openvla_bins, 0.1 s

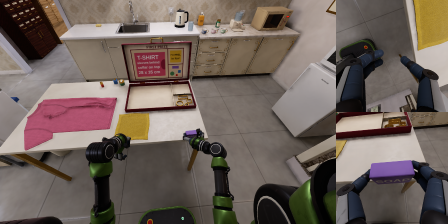R 156 144 868, -10 -27 96, 99 -9 8, 75, tips 0 -46 145, 12 46 147, -12 46 146. L -230 207 714, -2 52 85, 33 -80 50, 37, tips 0 28 145, 12 -26 147, -12 -27 146. Base. Head -6 49. Camera 847, 0 -66 -75

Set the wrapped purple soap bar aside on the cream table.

129 121 138 128 129 129 122 128 128 128 128 128 128 128 128 128 128 128 128 128 128 128 76 128 128 128 128 128 128 128 128 128 128 128 128 128 128
